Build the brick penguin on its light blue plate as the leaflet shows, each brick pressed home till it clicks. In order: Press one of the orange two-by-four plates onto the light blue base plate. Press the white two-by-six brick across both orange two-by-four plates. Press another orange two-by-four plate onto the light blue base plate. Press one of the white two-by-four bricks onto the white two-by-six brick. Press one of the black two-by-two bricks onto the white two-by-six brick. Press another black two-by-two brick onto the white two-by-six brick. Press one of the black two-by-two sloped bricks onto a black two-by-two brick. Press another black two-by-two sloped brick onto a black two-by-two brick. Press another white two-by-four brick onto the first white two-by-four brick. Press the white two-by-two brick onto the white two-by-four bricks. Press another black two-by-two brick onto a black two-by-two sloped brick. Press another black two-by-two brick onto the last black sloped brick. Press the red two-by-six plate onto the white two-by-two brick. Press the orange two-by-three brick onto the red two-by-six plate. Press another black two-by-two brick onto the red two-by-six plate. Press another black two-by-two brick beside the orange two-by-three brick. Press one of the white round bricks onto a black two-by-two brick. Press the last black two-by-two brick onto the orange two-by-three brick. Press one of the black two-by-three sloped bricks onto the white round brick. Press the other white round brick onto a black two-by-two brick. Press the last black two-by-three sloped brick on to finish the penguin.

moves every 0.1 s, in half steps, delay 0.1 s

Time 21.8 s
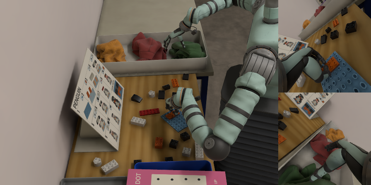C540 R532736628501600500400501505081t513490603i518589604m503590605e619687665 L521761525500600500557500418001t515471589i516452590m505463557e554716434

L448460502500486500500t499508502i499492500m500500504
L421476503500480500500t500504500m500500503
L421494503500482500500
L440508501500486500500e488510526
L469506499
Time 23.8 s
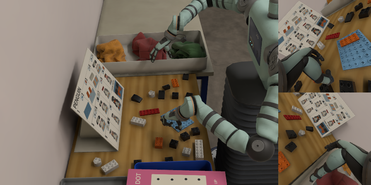C540 R512736600501600500405501468081t513490603i518589604m503590605e582686667 L520754493500600500591500459020t514484591i514438591m505463562e589714430

B494482570
B494483564
B494485557
B495487548
B497490538
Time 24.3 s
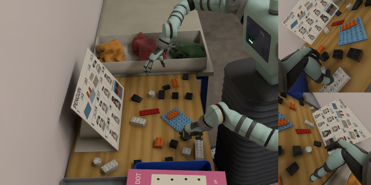C540 R505736579501600500415501447081t513490603i518589604m503590605e555686659 L538754477500600500598500481020t514484591i514438591m505463562e623714432

B498493527
B498496515
hold
hold
hold
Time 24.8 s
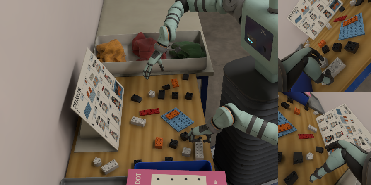C540 R503736571501600500420501440081t513490603i518589604m503590605e546686655 L545754472500600500599500490020t514484591i514438591m505463562e634714435

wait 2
Li500499501
Lt500503506i500494508m499500508
Lt501512512i501484513m499492525
Lt501522513i503478512m499468540
Lt500523507i504483505m501455535
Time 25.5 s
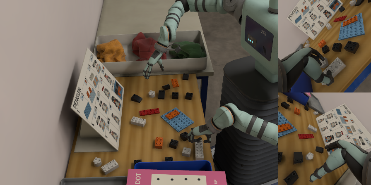C540 R503736571501600500420501440081t513490603i518589604m503590605e546686655 L545754472500600500599500490027t514487596i513431599m505463571e634714435

Li503490500m501458519
Lt498507499i504496499m501472504
Lt498503499m500486499
Lm500493499
Lt500501500
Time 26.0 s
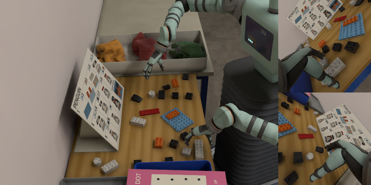C540 R503736571501600500420501440081t513490603i518589604m503590605e546686655 L545754472500600500599500490081t513510603i519412605m505413606e634714435

Rm500498500
Ri498500500m500484499
Ri496500500m500463488
Ri496500500m501453468
Ri497500500m502463463
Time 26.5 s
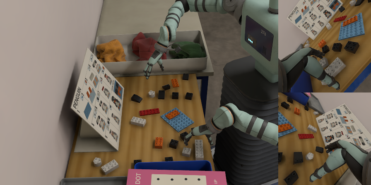C540 R503736571501600500420501440081t513490603i517589604m503581605e546686655 L545754472500600500599500490081t513511603i520411604m505411605e634714435

Rm502482471
Rm501495487
Rm500498494
Rm500500496 Li500501500m500501500
R511496505500506500500t500506501i500495501 L502496497t500494501i500506501m500507500
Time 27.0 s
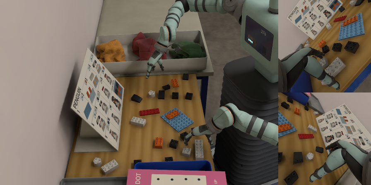C540 R503736571501600500420501440061t513489603i513589604m505537566e546686655 L545754472500600500599500490081t513511603i520411604m505411605e634714435

R526498512500514500500t500509500i499490498 L502496489500498500500t500489501i500511501m500512500
R540512522500522500500t500512495i500488494 L502496489t500488501i500514501m500512500
R555532529500528500500t500513488i500487487 Lt500487500i500512500m500512500
R558546532500532500500t500512487i500489488 Lt500488500i500511500m500512500
R555552532500532500500t500511491i500491493 Lt500488500i500510500m500511500
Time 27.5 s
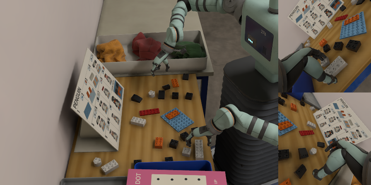C540 R511740575501600500411500454040t513503600i513574599m505537563e550688659 L545754471500600500600500490061t513498605i520425606m505424605e634713435

R555554529502532501500t500502499i500499500m500500499 Lt500493500i500503500m500504500
R553554528502534501500t500507499i501493498m500500497 Lt500498500i500501500m500501500
R547550524500530500500t500502498i500498499m500499500 Lt500498500i500502500m500502500
R538542518500524500500t500502498i500497498m500499500 Lt500489498i500507499m500507499
R524526514500516500500t501510497i501492498m500500499 Lt500498500i500502500m500502500
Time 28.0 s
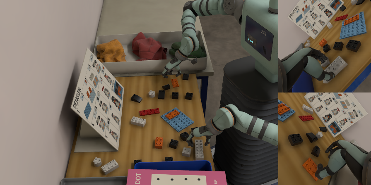C540 R526755583500600500402500483024t513514592i514564591m505537561e558700662 L545754471500600500600500490043t513488605i520433606m505433605e634713435

Rt500499500i500501501m500501501 Lt500493499i500504499m500504499
Rt500499500 Lt500504501i500498501m500498501
Ri499505501 Li500499500
hold
Rt500499500
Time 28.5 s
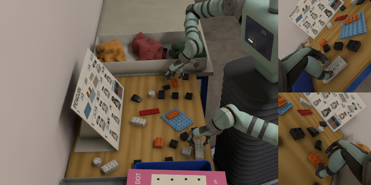C540 R529759585500600499401500490023t513515591i513564592m505537562e561703662 L545754471500600500600500490036t513484604i520436606m505436605e634713435

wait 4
R502498501
R501500503
hold
hold
L503500499
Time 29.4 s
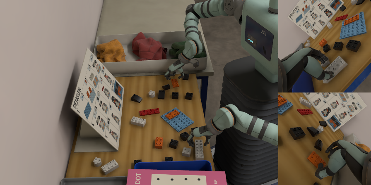C540 R528759585500600500401500490024t513514591i513565591m505537563e561703662 L545754471500600500600500490038t513486605i520435605m505435606e634713435

R506504499502500501500 L503518499
R508512498 L504534498500498500500
R506518499 L504534501
R503524502 L504524501
R502526504501500503500 L504516501
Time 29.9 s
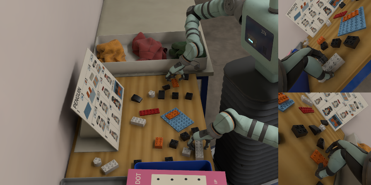C540 R529762585500600500401500490024t513514591i513565591m505537563e562705661 L545760470499600500600501491038t513486605i520435605m505435605e636715436

R499524502499500504500 L503516499m501500500
R497514501
hold
Lm501500501
hold
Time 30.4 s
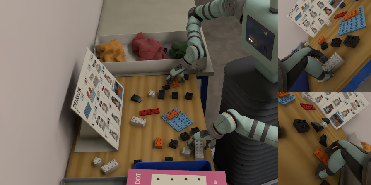C540 R529766586498600500401498490024t513514590i513565591m505537563e564707661 L546760470497600500600503491038t513486605i520435605m505435604e636716437

Rt500502500i500498500 Lt500497500i500502500m500501501
Rt501504500i501495500 Lt500494500i500505500m500503501
R500502500
R500502500i500495500 Lt500495500i500504500m500503501
Rt500503501i500496501 Lt500498500m500504501
Ri500496501 Lt500500499i500499500
Rt500500501i500500501
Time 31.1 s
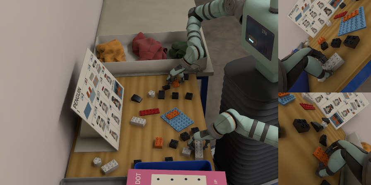C540 R529767586498600500401498490019t514517590i514560591m505537563e564707661 L545760470497600500600503491031t513481605i520439605m505435605e636716437

Rt500503499i501496498m500500499 Lm500504500
Rt501509498i502491496m500500497 Lt500501500m500505500
Rt501513497i502488495 Lt500497500i500502500m500502500
R502502501m500500497 Lt501488498i500506499m500505499
Rt501513496i502486495m500500497 Lt502478494i499511498m500509497
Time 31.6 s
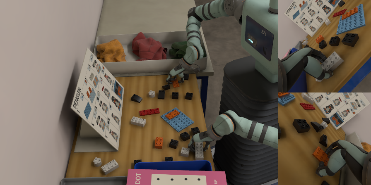C540 R529767586498600500401498490017t514518590i515558591m505537561e564707661 L546762470500600500600500491031t513482604i520438605m505440605e636716437

Lt502476492i499511497m500511495
R500498500t502513496m500500497 Lt502477492i499512497m500513495
R501476496500496500500e490488501 Li499513497
R501454484499492502500e481480497
R503450452499482502500m500500498 Li498512497m499512496
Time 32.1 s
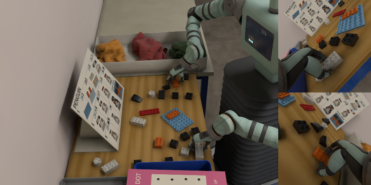C540 R529766585498600500401498489016t514519591i514558591m505537557e563706661 L546762470500600500600500491026t513479604i520441605m506440605e636716437

R504458421500472500500
R503474413500466500500
R501490419500464500500m500500498
R503496427500464500500
R504496436500464500500e466496461
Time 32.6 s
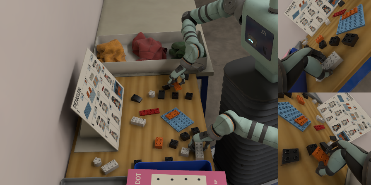C540 R529756568498600500406498466016t515519591i514558592m505537555e554709650 L546762470500600500600500491026t513479604i520441605m505440605e636716437

R503498445498464499500
R501498448498464499500
R502496451500464500500
R503496452500464500500
R504496455498464499500
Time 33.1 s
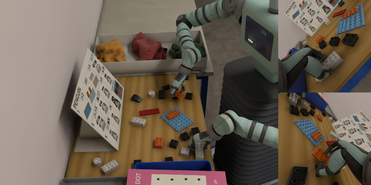C540 R530756550498600500426498433016t515519591i514558592m505537553e546707640 L546762470500600500600500491026t513479604i520441605m505440605e636716437

R502496458498464499500
R501498460498464499500
R501498462500464500500
R503496463500464500500
R503498463501464498500 Lt501477493
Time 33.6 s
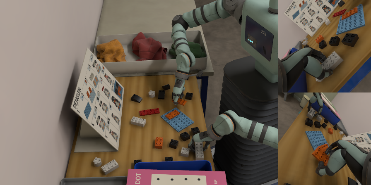C540 R530756537499600499453499412016t515519591i514558592m505537553e540703632 L546762470500600500600500491026t513479604i520441605m505440605e636716437

R502498465501464498500
R501496467500464500500
R502496468500464500500
R502498468500464500500
R501498469500464500500
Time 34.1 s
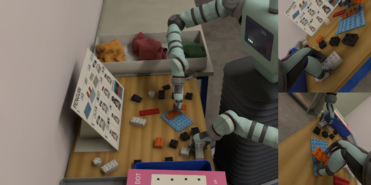C540 R530756527500600500487500401016t515519591i514558592m505537553e534697622 L546762470500600500600500491026t513479604i520441605m505441605e636716437

R503498471500464500500
R503498471500464500500
R503500471500464500500
R502500472500464500500
R502502472499462502500
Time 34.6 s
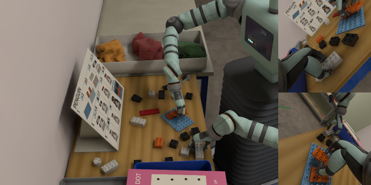C540 R530757518500600500521500402016t515519591i514558592m505537553e531694611 L546762470500600500600500491026t513479604i520441605m505440605e636716437

R503504473499462502500
R503506478500466500500t500514494m500501500
R501508484500472500500
R501508491499476502500
R502504497
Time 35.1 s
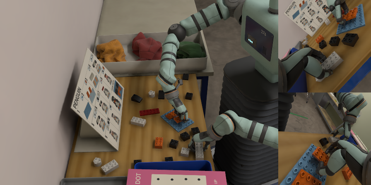C540 R530759511501600500552500414017t514519591i514558592m505538553e533698598 L546762470500600500600500491026t513479604i520441605m505440605e636716437

hold
R502498504500500500500
hold
R501498503
R501506503500496500500
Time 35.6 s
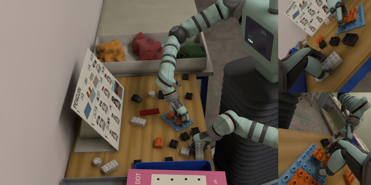C540 R530760511500600500557500418017t514519591i514558592m505538553e534699597 L546762470500600500600500491026t513479604i520441605m505440605e636716437

R502516504500492500500
R505516503
R503510502
hold
R501500503
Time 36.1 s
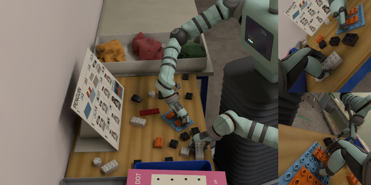C540 R531764511500600500560500420017t514519591i514558592m505538553e535701595 L546762470500600500600500491026t513479604i520441605m505440605e636716437

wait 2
R501500503t500507497i501492497
R501502503t501500500i500499500
Rt500499500i500501500
R502498501t500498500i500502500
R502484501t500497501i500502500 Lt500477492i499512497
R502470501t500496500i500503500
R501474503t499497500i499504500m500499502
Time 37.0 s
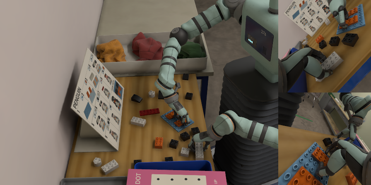C540 R531762511500600500560500420020t514517591i514561592m505538553e535701595 L546762470500600500600500491026t513479604i520441605m505440605e636716437

Rm500499505
Ri500501500
Rt500501500m500500505
Rt500503500i500497500m500500506
R502498501t501508500i501491500
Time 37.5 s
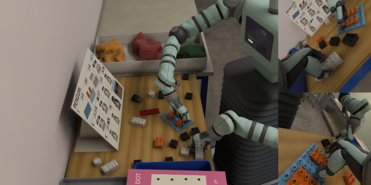C540 R531760511500600500559500420023t513515591i514564592m505537559e534699596 L546762470500600500600500491026t512479604i520441605m505440605e636716437

R502500504t501511500i501488500
Ri501489500
Rt501507500i501494500 Lt503477492
Ri500499499
Rt500497499i501496498m500500499
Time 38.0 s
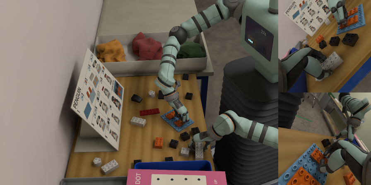C540 R531760511500600500560500420005t515526591i515551592m505537563e534699596 L546762470500600500600500491026t512479604i520441605m505440605e636716437

Ri500499500m500499500
R502498501t500501499
R502506501t500503500
R502512501
R502514501t500500499i500498499m500501500
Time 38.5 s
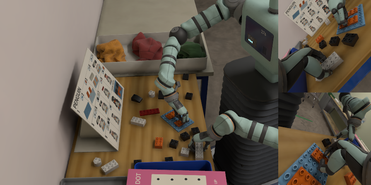C540 R531762511500600500560500420004t515527590i515550592m505536563e534700596 L546762470500600500600500491026t512479604i520441605m505440605e636716437

R501518503t500504498i501495497m500500498
R501524503t500507497i501492496m500500497
R499528504t501509498i502491496
R500524507t500508498m500500497
Rt500504500i501495500m500500497
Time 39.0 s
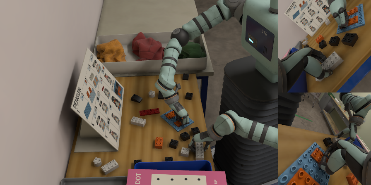C540 R531764510500600499559499420000t517533585i517545587m505536560e536702595 L546762470500600500600500491026t513479604i520441605m505440605e636716437

Rt499501502i500495501
Rt498498503i499497503m500500497
R499516509t498496504i499499503
R499496509t498494504i499503504m499500500
R497474508t498489505i498511505m500500502
R498456503t498487503i498516503m500500506e486470507
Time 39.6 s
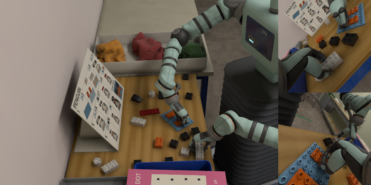C540 R531764511500600500559500420000t516533586i517544587m506536556e535701595 L546762470500600500600500491026t513479604i520441605m505440605e636716437

R502450504t499491501i498513501
R505468503t499494500
R503488502m500501502
hold
hold
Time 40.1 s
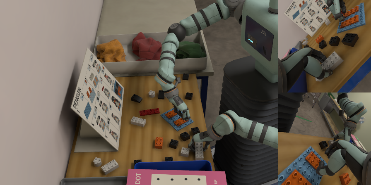C540 R531755511500600500559500420016t514519590i514560591m505536562e533696597 L546762470500600500600500491026t513479604i520441605m505440605e636716437

hold
Rt500498503i500504504m500500503
Rt501491511i501513512m499504519
Rt502480514i503522513m499523537
Rt500475510i504521509m499543538
